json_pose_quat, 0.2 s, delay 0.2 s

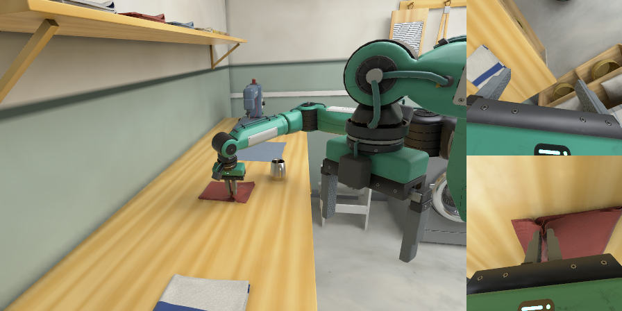R 448 -710 38, -18 -18 -97, 70 -71 0, 10. L 607 -81 285, 0 0 -100, 0 100 0, 110. Camera 928 113 522, -48 -81 -34, -85 53 -5
{"right": {"position": [0.448, -0.710, 0.038], "rotation": [0.047, 0.917, 0.377, -0.120], "gripper": 0.010}, "left": {"position": [0.607, -0.081, 0.285], "rotation": [0.001, 0.001, -1.000, -0.001], "gripper": 0.110}}

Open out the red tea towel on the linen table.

{"right": {"position": [0.448, -0.710, 0.041], "rotation": [0.046, 0.917, 0.377, -0.120], "gripper": 0.000}, "left": {"rotation": [0.001, 0.001, -1.000, 0.000]}}
